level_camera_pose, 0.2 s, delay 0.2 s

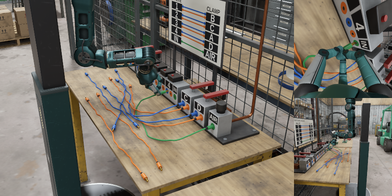R 45 699 1505, 46 84 29, 81 -27 -51, 4, tips 0 -8 153, -10 -6 134, -10 6 152. Base. Camera 1605, -1 44 90, 100 2 0
R511675626546584529581473449004t500500500i500500500m500500500 B500500500

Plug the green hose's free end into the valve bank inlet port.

R516681622549584524576473440000t500513493i501501501m515491490
